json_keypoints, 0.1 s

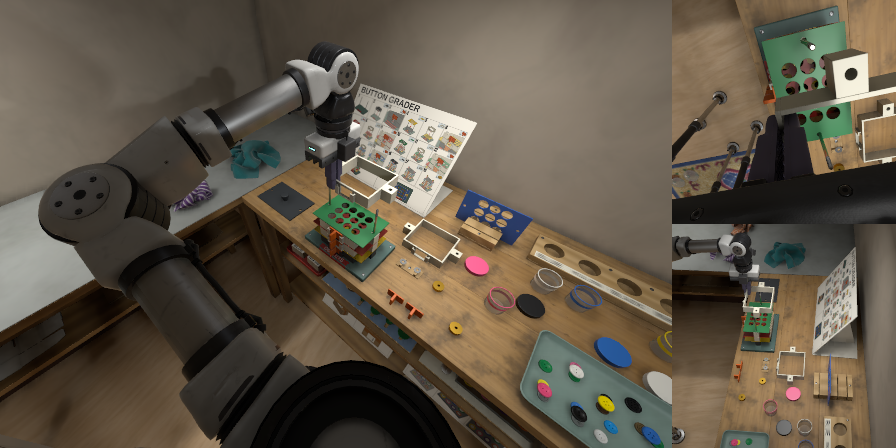R 701 96 237, 0 0 -100, 84 -55 0, 3. Base. Head 10 47. Camera 248 13 593, 67 11 -73, 17 -99 0
{"arm": {"points": [700.9, 95.7, 356.5, 690.9, 102.2, 236.5, 710.5, 89.4, 236.5]}, "base": [0.0, 0.0, 0.000], "head": [0.169, 0.822]}

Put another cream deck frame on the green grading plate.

{"arm": {"points": [698.7, 107.8, 347.5, 690.3, 113.1, 227.5, 707.0, 102.2, 227.5]}, "head": [0.172, 0.821]}
